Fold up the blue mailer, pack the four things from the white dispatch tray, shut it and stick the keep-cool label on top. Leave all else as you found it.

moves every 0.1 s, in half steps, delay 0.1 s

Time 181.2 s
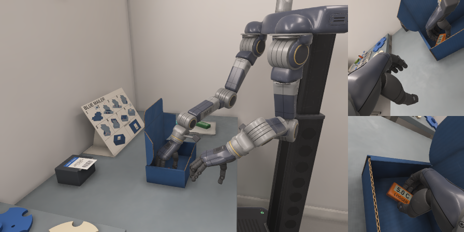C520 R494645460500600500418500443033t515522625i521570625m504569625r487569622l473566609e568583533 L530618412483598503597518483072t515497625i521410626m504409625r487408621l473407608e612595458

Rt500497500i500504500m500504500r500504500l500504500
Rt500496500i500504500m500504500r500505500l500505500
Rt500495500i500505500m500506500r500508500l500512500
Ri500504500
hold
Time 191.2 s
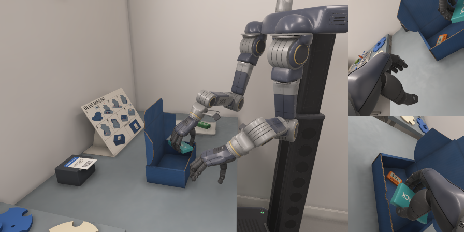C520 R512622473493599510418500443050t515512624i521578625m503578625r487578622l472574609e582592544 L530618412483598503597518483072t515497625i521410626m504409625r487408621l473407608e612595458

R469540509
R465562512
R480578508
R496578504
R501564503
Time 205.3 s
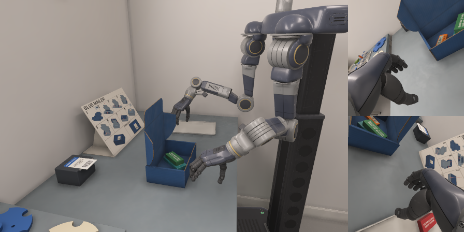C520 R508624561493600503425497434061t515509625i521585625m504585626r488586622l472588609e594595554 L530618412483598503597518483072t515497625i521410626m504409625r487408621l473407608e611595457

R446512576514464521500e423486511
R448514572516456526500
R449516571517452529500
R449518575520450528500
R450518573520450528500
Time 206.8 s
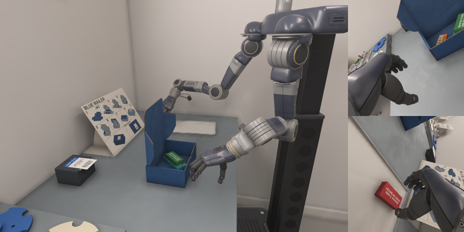C520 R483631594454588508483500402061t515509625i521585625m504585626r488586622l472588609e566584569 L530618412483598503597518483072t515497625i521410626m504409625r487408621l473407608e611595458

hold
hold
R503526499
R503552499
R502562501
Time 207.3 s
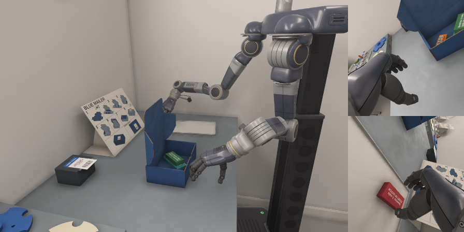C520 R483637593454588508483500402061t515509625i521585625m504585626r488586622l472588609e566584570 L530618412483598503597518483072t515497625i521410626m504409625r487408621l473407608e611595458

R502554501t500504500i500496500m500496500r500496500l500495500
R503532499i500495500m500495500r500495500
Rt500504500m500495500l500495500
Rt500504500i500495500m500495500r500495500l500495500
Rt500504500i500495500m500494500r500495500l500495500
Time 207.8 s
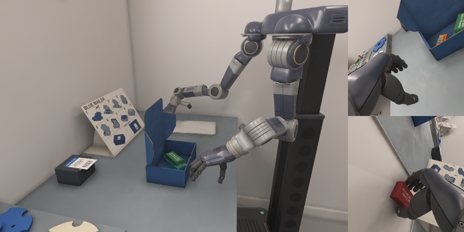C520 R483645593454588508483500402052t515513625i521580626m504579626r488580622l473581609e566584571 L530618412483598503597518483072t515497625i521410626m504409625r487408621l473407608e611595458

Rt500504500i500495500r500495500l500495500
Rt500504500i500495500m500494500r500495500l500495500
Rt500504500i500495500m500494500r500495500l500495500
Rt500505500i500495500m499497500r500495500l500495500
Rt500500499i500494500m500500499r500495500l500495500
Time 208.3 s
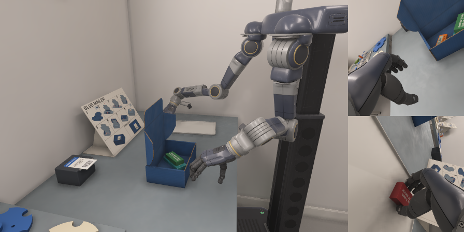C520 R483645593454588508483500402041t515517625i521574626m504573626r488572622l473573609e566584571 L530618412483598503597518483072t515497625i521410626m504409625r487408621l473407608e611595458

Rt500501500i500499500m500498499r500494500l500495500
Rt500508499i500496499m500496499
R502500501t501516498i500494499m500494499
Rt501521496i500491498
R503494499t501519496m500494498r500497499
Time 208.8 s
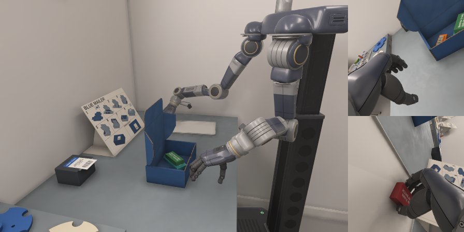C520 R483645593454588508483500402039t516518625i521572626m504572626r488567622l473568609e566584571 L530618412483598503597518483072t515497625i521410626m504409625r487408621l473407608e611595458

R504464497t501519496i500490498m500492498l500499500
R507436490502502501500r500496499
R522438469502518501500t500518496
R540454446500536500500
R554466428500548500500
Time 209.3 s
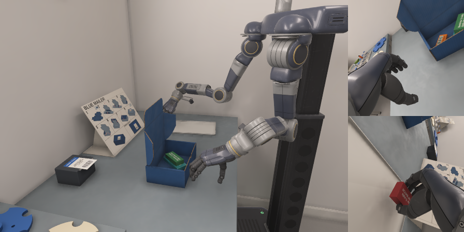C520 R488633587455588515469500405038t516518624i521572625m504571626r487567622l473567609e576590562 L530618412483598503597518483072t515497625i521410626m504409625r487408621l473407608e612595458

R561474419500552500500
R564478416499554502500
R564478416499554502500
R563478415499544502500t498519496
R563482415497530501500
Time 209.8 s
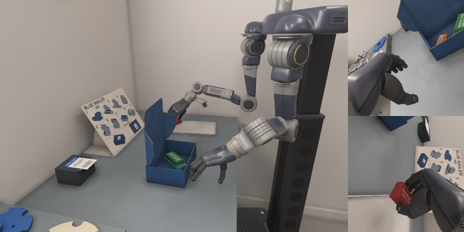C520 R505626565467588535429501430038t516518624i521572625m504571626r487566622l473567609e612596554 L530618412483598503597518483072t515497625i521410626m504409625r487408621l473407608e611595457

R564488418497518501500
R565490419500512500500
R564492418500510500500
R562492417498508499500
R551492416498508499500
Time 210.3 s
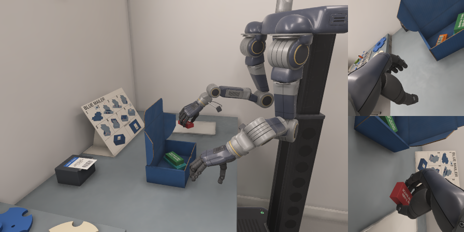C520 R522623542471588538420500439038t516518624i521572625m504571626r487567622l473567609e629592560 L530618412483598503597518483072t515497625i521410626m504409625r487408621l473407608e611595457

R539494414500508500500
R524496411500506500500
R510496409
R493496407
R482498406498500499500
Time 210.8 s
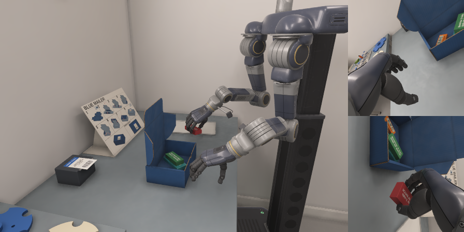C520 R526622517473588539418500443038t515518624i521572625m504571626r487567622l473567609e618594561 L530618412483598503597518483072t515497625i521410626m504409625r487408621l473407608e611595457

R474500404
R469500402
R467498401
R467498401
R469498402
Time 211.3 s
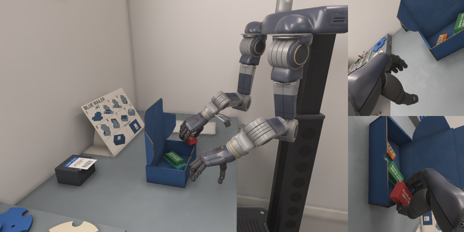C520 R517622489473588539418500443038t515518624i521572625m504572626r487567622l473567609e590595551 L530618412483598503597518483072t515497625i521410626m504409625r487408621l473407608e611595457

R470496409
R482496442
R495498479
hold
hold
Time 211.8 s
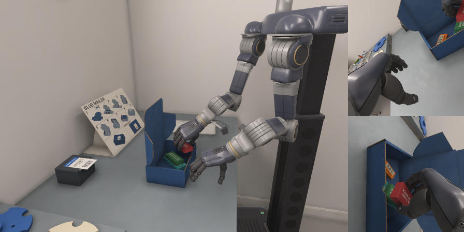C520 R512622476473588539418500443038t515518624i521572625m504572626r487567622l473567609e579590542 L530618412483598503597518483072t515497625i521410626m504409625r487408621l473407608e612595458

hold
hold
R503500504
R502500505
Rt498518497
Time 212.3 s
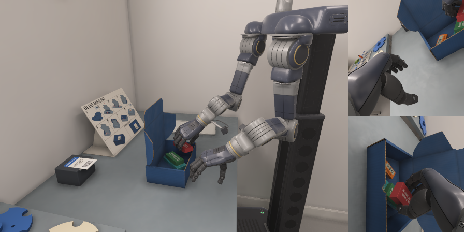C520 R512622476473588539418500443038t515518624i521572625m504572626r487567622l473567609e579591542 L530618412483598503597518483072t515497625i521410626m504409625r487408621l473407608e611595457

hold
hold
R473508509
R445520515
R453534514
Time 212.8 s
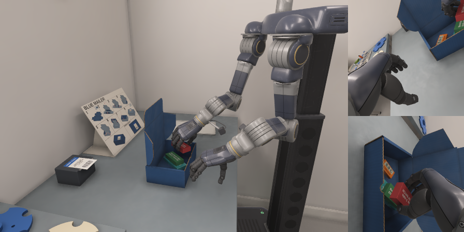C520 R506625478473588539418500443039t514518625i521571625m504571626r487567622l473567609e577590542 L530618412483598503597518483072t515497625i521410626m504409625r487408621l473407608e611595457

R475546510
R491546504
R499538502t500515498i500494499m501495499
R502520501t500505500i500498500m500498500r500499500
R504506502t500499500i500501500m500501500r500501500l500501500
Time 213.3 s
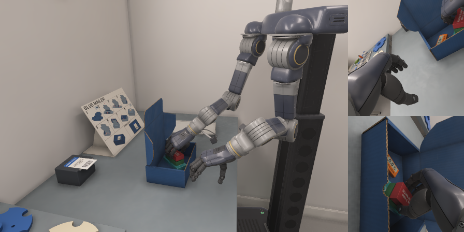C520 R503635479473588539418500443039t515517625i521572626m504571626r487567622l473567609e577590542 L530618412483598503597518483072t515497625i521410626m504409625r487408621l473407608e611595458

Rt500498500i500502500m500502500r500503500l500503500
Rt500497500i500503500m500503500r500504500l500504500
Rt500496500i500504500m500504500r500505500l500505500
Rt500493500i500509500m500510500r500512500l500515500
Rt500496499m500508499r500512500
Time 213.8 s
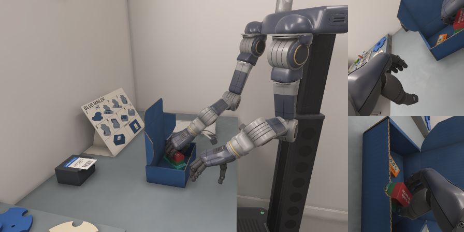C520 R503635479473588539418500443050t515512625i521577626m504577626r487573622l472575610e577590543 L530618412483598503597518483072t515497625i521410626m504409625r487408621l473407608e611595457

Rr500510500
Rt500501500
R504494502
R512468499
R523442498t501497500i500504500m500504500r500504499l500504500
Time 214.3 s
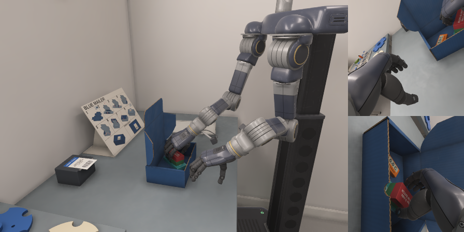C520 R504632479473588539418500443057t514511625i521582626m504583625r487583622l473585609e578590543 L530618412483598503597518483072t515497625i521410626m504409625r487408621l473407608e611595457

R547438501498502499500t501492500i500508500m500508500r500508499l500508499
R566448511494504499500
R569462537485512499500
R562470564475522496500
R556474580469526496500
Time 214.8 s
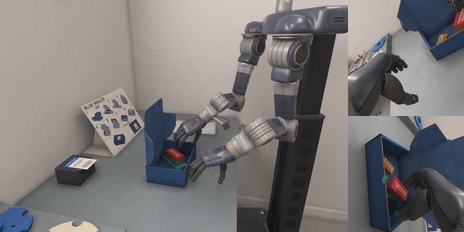C520 R517620483476592532414495448072t515503625i521590626m504590625r487591621l472592608e585593547 L530618412483598503597518483072t515497625i521410626m504409625r487408621l473407608e611595457

R555476583469526496500
R554476585469526496500
R555476586469524496500
R555478586471524495500
R552480580473524496500
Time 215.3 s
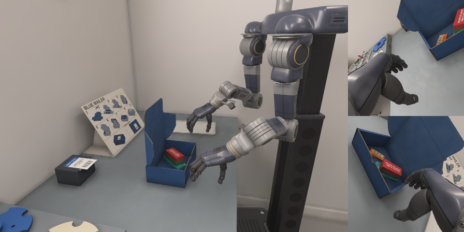C520 R535613507485599505404487475073t515503625i521590626m504590625r487591621l472592608e620594563 L530618412483598503597518483072t515497625i521410626m504409625r487408621l473407608e611595457

R532486547483516498500
R512496517
hold
hold
R501500498
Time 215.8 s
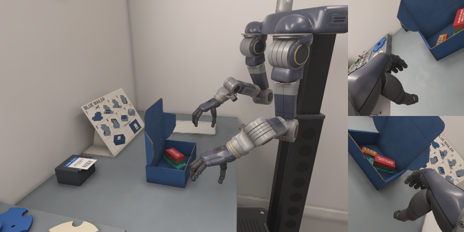C520 R539612513486599498402486483073t515503625i521590626m504590625r487591621l472592608e629591566 L530618412483598503597518483072t515497625i521410626m504409625r487408621l473407608e611595457

hold
hold
R504500497
hold
hold
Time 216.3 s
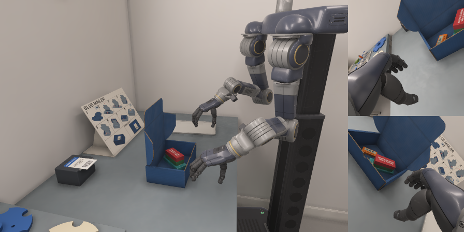C520 R539612512486599498402486483073t515503625i521590626m504590625r487591621l472592608e628591566 L530618412483598503597518483072t515497625i521410626m504409625r487408621l473407608e611595457

hold
B500503498
B500511494
B499523488
B499535481
